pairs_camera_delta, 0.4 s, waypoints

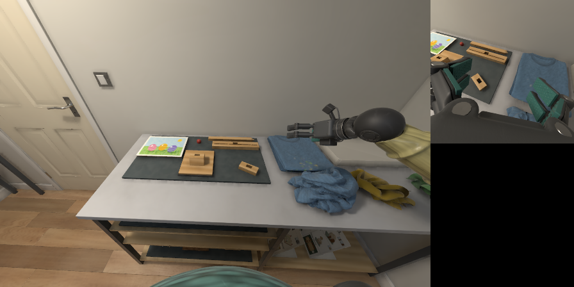R 347 -39 583, -26 3 97, 96 10 26, 112. Base. Camera 1409, 0 -80 -60

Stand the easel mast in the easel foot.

position x=+2 y=+0 z=-1 rotation rx=+0.1 ry=-0.1 rz=+0.0 | base forward=+0 left=+0 turn_left=+5.0
